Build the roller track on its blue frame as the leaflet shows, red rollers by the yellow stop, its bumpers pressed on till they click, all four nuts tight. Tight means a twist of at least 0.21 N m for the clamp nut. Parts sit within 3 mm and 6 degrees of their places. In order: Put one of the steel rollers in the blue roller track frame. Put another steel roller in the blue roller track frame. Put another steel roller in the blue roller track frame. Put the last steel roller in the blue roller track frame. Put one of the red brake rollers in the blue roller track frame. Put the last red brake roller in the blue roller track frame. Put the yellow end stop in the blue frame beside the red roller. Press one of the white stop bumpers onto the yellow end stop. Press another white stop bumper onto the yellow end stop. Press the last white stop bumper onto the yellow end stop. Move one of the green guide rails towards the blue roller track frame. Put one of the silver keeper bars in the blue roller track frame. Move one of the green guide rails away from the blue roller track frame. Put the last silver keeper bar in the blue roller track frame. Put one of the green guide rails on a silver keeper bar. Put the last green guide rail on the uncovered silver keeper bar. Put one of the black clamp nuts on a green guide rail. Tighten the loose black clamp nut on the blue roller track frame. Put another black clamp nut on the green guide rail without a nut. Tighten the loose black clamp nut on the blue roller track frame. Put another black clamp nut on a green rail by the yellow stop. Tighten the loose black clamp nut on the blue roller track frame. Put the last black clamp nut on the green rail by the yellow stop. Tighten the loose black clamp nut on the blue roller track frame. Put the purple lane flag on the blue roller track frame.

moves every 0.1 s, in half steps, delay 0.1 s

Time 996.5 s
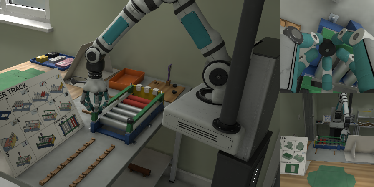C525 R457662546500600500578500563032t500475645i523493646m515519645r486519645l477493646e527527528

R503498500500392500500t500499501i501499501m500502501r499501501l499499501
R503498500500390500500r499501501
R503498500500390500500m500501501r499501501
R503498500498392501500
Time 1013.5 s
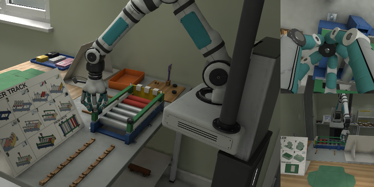C525 R457663546500600500594500535027t500479646i516485646m518511645r497522646l479502645e527527528

R503488500t500495500i507501500m501506500r493503500l496495500
R504474502t500493501i509502501m501509501r489502501l494493501
R511460507500498500500i509505501m499508501r489501501l495491501
R519450518500494500500t500498500i505504501m498506501r494500501l497495501
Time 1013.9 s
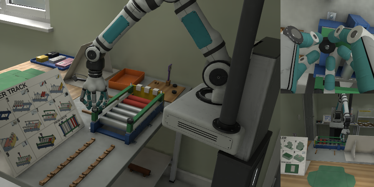C525 R457659546500600500594500534036t500473646i523487646m519517645r489523646l475496645e528526528

R541458542500490500500i502503501m498503501l499497501
R564476569500486500500r499499501
R581490586500480500500t500500501i500501500r499499500
R586494593500474500500
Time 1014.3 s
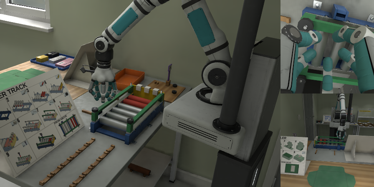C525 R465653555500600500591500541039t500473646i526491647m517522646r485523646l473492646e536521530

R590498595500468500500
R591498596502464499500
R590498595502458499500
R590498595502452499500
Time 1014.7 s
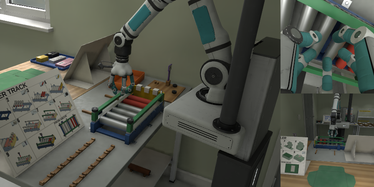C525 R485652578499600500578501563039t500472647i526491646m517522647r484522646l473492646e545518536

R591500596502444499500
R590498597502440499500
R588498596502436499500
R588498596502432499500m500501500
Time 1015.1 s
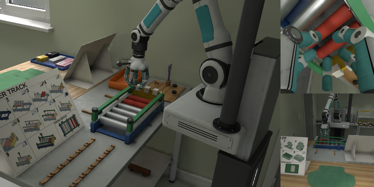C525 R504652599500600499545501589039t500472647i526491646m517522647r484522646l473492646e552518544

R590500595502432499500
R588502596502434499500
R588506596502436499500
R588508596502438499500
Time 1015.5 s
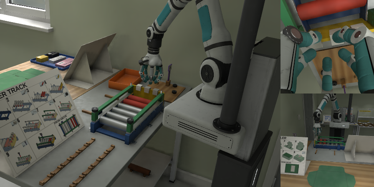C525 R523653619500600499498501600039t500472647i526491646m517522647r484522646l473492646e558520552

R589512593502444499500
R589518593502448499500
R586528593502456499500
R583536590502462499500
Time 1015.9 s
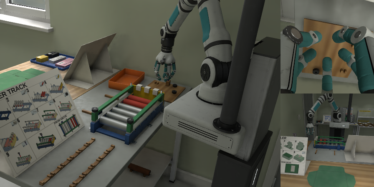C525 R541656640500600499458500591039t500472647i526491646m517523647r484522646l473492646e563526565

R578550583502468499500
R571566577502474499500
R554576559503480500500
R534578537503484500500
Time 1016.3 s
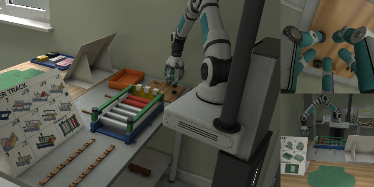C525 R557668658500600499439501579039t500472647i526491646m517523647r484522646l473492646e568538580

R516562518502490499500
R505540506502494499500
R502518499
R500506497
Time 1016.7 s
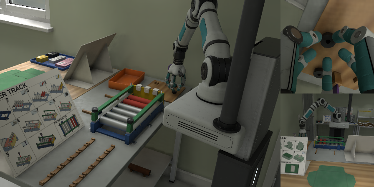C525 R560680662500600499434501575039t500472647i526491646m517523647r484522646l473492646e570548588

hold
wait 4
R499498496
R498496494
hold
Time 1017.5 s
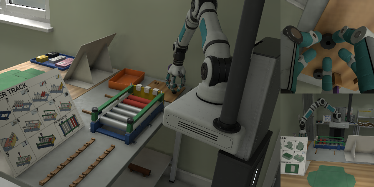C525 R560681662500600500434500575039t500472647i526491646m517523647r484522646l473492646e570549588

hold
hold
R500510497
R500520497
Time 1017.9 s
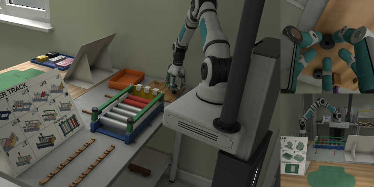C525 R560681662500600500434500575039t500472647i526491646m517523647r484522646l473492646e570548588

R500522497
R502520499
R502512499
hold
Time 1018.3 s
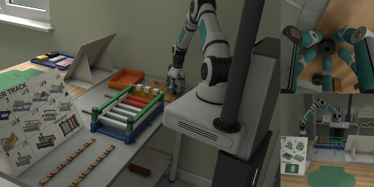C525 R560685661500600500434500575039t500472647i526491646m517523647r484522646l473492646e569551589

hold
hold
Rt500503500i499501500m499499500r501499500l501500500
R499498498500498500500t500506500i496502500m497496500r503496500l505501500
Ri492503500m495493500r505494500l508502500
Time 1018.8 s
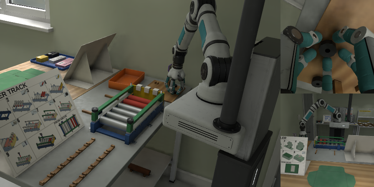C525 R560686662500600500434500575038t500474647i526492646m516522647r484522646l474492646e569551590

R500498497500500500500t500506500i496501500m497496500r503496500
Rt500506500i495501500m497496500r503496500l505502500
R500494497t500501499i499500499m499499499r500499499l501501499
R500484497t500512493i483505490m489485490r510486491l517505490
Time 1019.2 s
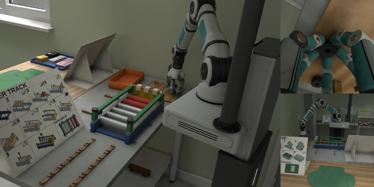C525 R560686662500600500433500575026t500480647i521493647m513518647r488517647l480493647e569552590

R500470497t500522485i470510478m481474478r518475479l530509478
R499450498501492502500t500528481i463512471m477469470r522470471l537511470
R496432495500480500500t500528480i463511470m477469469r523469470l538512469
R484414490500464500500t500528480i463510470m477469469r523470470l538511469
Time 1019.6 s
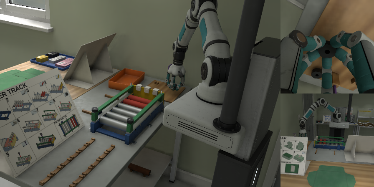C525 R560680662500600500432500573021t500482646i518495645m511515645r488515645l481494645e570548587

R468404482500448500500l538510468
R451410473500432500500r524471470
R440428466500418500500
R436448464500412500500
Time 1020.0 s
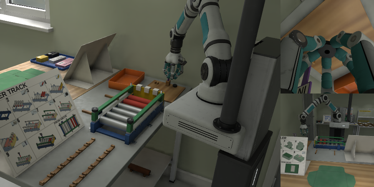C525 R553662658500600500410500544021t500482645i518496645m511515645r488514645l481495645e568537578

R437464465500410500500
R440476466499410498500
R442484469500410500500i463508470m477469469r525471470
R442488469498410501500
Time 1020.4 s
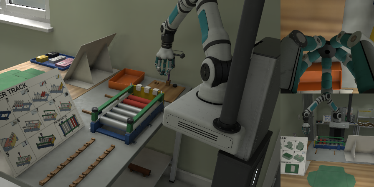C525 R538653650501600500404501471021t500482645i518496645m511515645r488514645l481495645e563531571

R444492468498410501500
R441494467500410500500m476470469l538508469
R438496467500410500500
R434498465498410501500
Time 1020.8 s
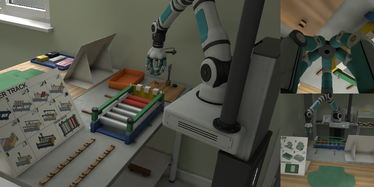C525 R526652643500600500444500417021t500482645i518495645m511515645r489514645l481495645e558529567

R429500462498412501500
R418500455501416502500
R410500451501420502500
R412506452500436500500
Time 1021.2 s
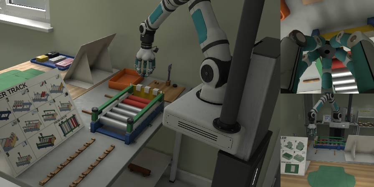C525 R512652636500600500497500400021t500482646i518495645m511515645r489514645l482495645e552529564

R424514458498454501500
R451520473498470501500
R477520487500484503500
R493514495501494502500t500528479i462507470r525472469l539508468
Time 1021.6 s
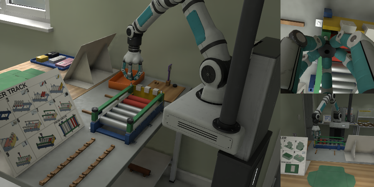C525 R495655627501600500536499407021t500481646i518495645m511515645r489514645l481495645e544531562

hold
hold
hold
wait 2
Rm475471470r525472470l539507469
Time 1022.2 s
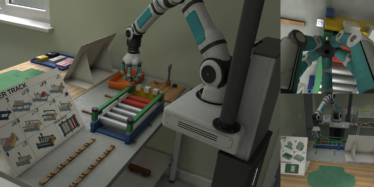C525 R494657627500600500537500407021t500481645i518495645m511514645r489514645l482495645e543532562

R504498499
hold
R503500500
hold
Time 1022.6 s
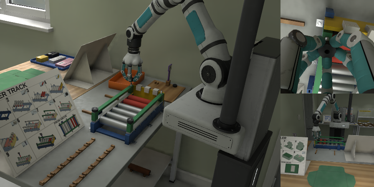C525 R495657627500600500537500407021t500481645i518495645m511515645r489514645l482493645e543532562

hold
R502504499
R503510498i462506470m475471469r526472470l538510468
R503516498
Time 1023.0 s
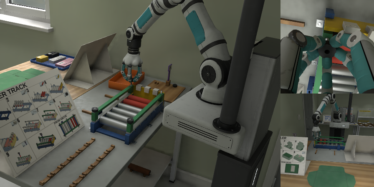C525 R495657627500600500537500407021t500482645i518495645m511515645r489514645l482492645e543532562

R502518499
R502518499
R502516499
Rt500528480l538512468
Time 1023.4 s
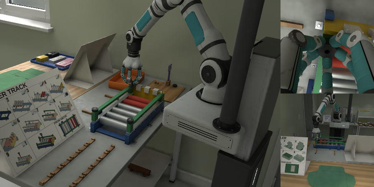C525 R495662627500600500537500407021t500482645i518494645m511515645r489515645l482492645e542534564

hold
Rl533518470
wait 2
R502500499500544500500r526471469l533519470
R502500499500588500500
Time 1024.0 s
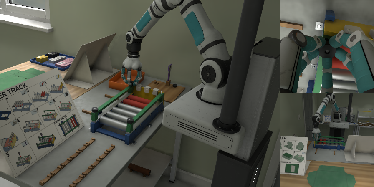C525 R495662627500600500537500407021t500482645i518495645m511515645r489515645l484490645e542534564

R503500498500604500500
R503500498500606500500
R503500498500606500500r523470469l533519470
R503500498500606500500
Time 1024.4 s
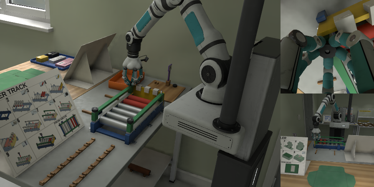C525 R495662627500600500468500405021t500482645i518493645m513514645r491516645l484492645e542534564

R503500498500606500500
R503500498500606500500
R503500498500606500500
R503500498500606500500m472472469r522468469
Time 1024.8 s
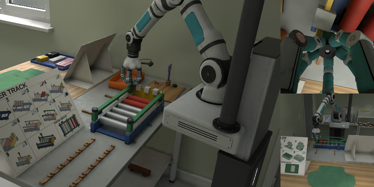C525 R495662627500600500415500447021t500482645i518493645m513514645r491516645l484492645e542534564

R502500499501606502500
R502498499501608502500
R502498499500608500500
R502500499500606500500i463509470m471472468r521468468l533519470
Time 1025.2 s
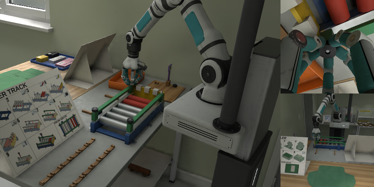C525 R495662627500600501406500533021t500482645i518493645m514514645r491516645l484493645e542534564

R502498499500606500500
R502498499500606500500
R502498499500606500500
R502498499500606500500
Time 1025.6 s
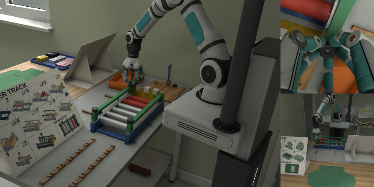C525 R495662627500600500457500590021t500482645i518493645m513514645r491516645l484493645e542534564

R503498500500606500500
R503498500500606500500t501527481m470473467r521467467
R503498500500606500500
R503498500500606500500
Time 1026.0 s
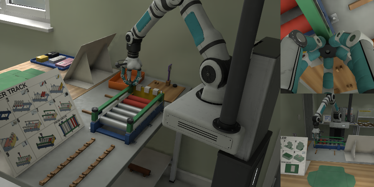C525 R495663627500600500533500594021t500482645i518493645m513514645r491516645l484493645e542534564

R503498500500606500500t501527481l533520469
R503498500500606500500
R503498500500606500500
R504498499500606500500t501527481r521467467l533521469
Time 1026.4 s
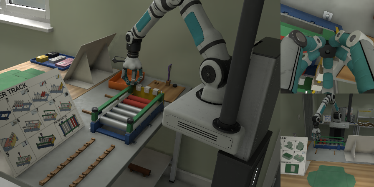C525 R495663627500600500590500543021t500482645i518494645m513514645r490516645l484492645e542534564

R504498499500608500500t501527481m470473467
R504498499500608500500t501527481i464509471r521466467
R504498499500606500500t501527481r520466467
R504498499500578500500t501527481r520467468
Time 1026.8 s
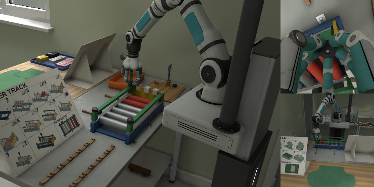C525 R495663627500600500594500466021t500482645i518494645m513514645r490516645l483492645e542534564

R504498499500536500500t501527481l532522469
Rt501526482l532522470
Rt501526482
Rt501525483i465509473m472472468r520468470l532520471
